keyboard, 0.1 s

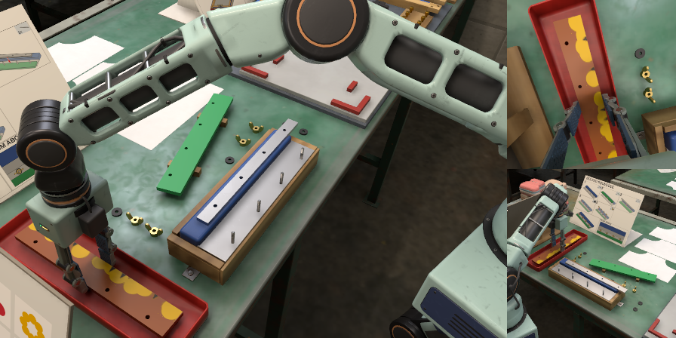R -227 665 432, 1 100 -1, 53 0 85, 49. Base. Camera 1520, 4 70 71, 100 -5 0

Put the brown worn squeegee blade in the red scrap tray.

> f2 x10
